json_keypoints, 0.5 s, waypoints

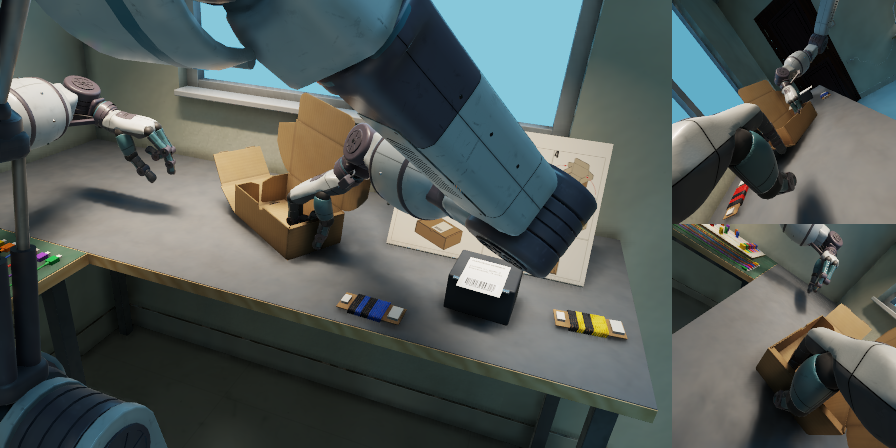R 608 -65 33, -1 1 -100, 17 99 1, 8, tips 21 38 154, 23 77 155, 8 54 92. L 653 331 108, 5 -45 -89, -9 89 -45, 21, tips 21 -29 153, 23 -87 154, 9 -54 93. Base. Camera -349 -413 575, 86 26 -44, 31 -95 5
{"right": {"points": [609.3, -66.8, 153.2, 606.2, -78.6, 33.0, 610.8, -51.4, 33.4], "thumb": [21.0, 37.5, 153.6], "index": [23.5, 76.6, 155.2], "middle": [8.5, 54.5, 92.3]}, "left": {"points": [647.1, 384.4, 214.6, 651.5, 349.0, 98.2, 655.1, 312.3, 116.8], "thumb": [21.1, -28.8, 153.0], "index": [22.6, -86.9, 154.5], "middle": [8.6, -54.2, 92.9]}, "base": [0.0, 0.0, 0.000]}

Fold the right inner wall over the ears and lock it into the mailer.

{"right": {"points": [609.5, -66.5, 149.7, 606.4, -74.1, 29.6, 609.9, -54.4, 29.9], "thumb": [21.4, 46.6, 151.6], "index": [23.2, 77.3, 155.0], "middle": [7.9, 53.4, 95.4]}, "left": {"points": [647.4, 384.3, 214.5, 651.4, 349.5, 97.8, 655.2, 312.7, 116.3], "thumb": [20.9, -29.0, 153.3], "index": [21.8, -87.0, 154.7], "middle": [8.6, -54.7, 92.9]}, "base": [-0.1, -0.1, 0.000]}
